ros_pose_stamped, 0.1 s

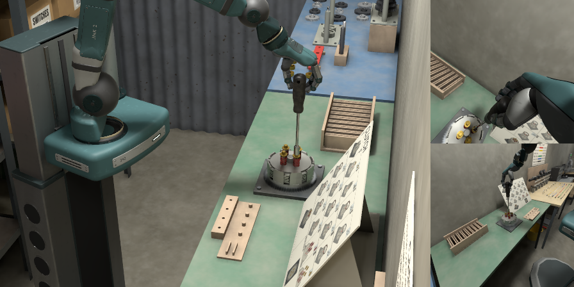R 466 303 299, -8 17 -98, 94 34 -2, 27, tips 14 24 125, 24 65 125, 6 67 125. Base. Camera 1182 -1097 1041, -50 71 -50, 83 56 -2
pose: {position: {x: 0.4661, y: 0.3030, z: 0.2992}, orientation: {x: -0.571, y: -0.816, z: -0.046, w: 0.079}}
gripper: {position: 0.0270}
thumb: {thumb_x: 0.0137, thumb_y: 0.0243, thumb_z: 0.1245}
index: {index_x: 0.0239, index_y: 0.0653, index_z: 0.1252}
middle: {middle_x: 0.0062, middle_y: 0.0673, middle_z: 0.1250}
base: {forward: 0.0000, left: 0.0000, turn_left: 0.000}

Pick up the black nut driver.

pose: {position: {x: 0.4667, y: 0.3017, z: 0.2984}, orientation: {x: -0.656, y: -0.730, z: -0.123, w: 0.144}}
gripper: {position: 0.0119}
thumb: {thumb_x: 0.0139, thumb_y: 0.0290, thumb_z: 0.1236}
index: {index_x: 0.0238, index_y: 0.0656, index_z: 0.1252}
middle: {middle_x: 0.0061, middle_y: 0.0638, middle_z: 0.1242}
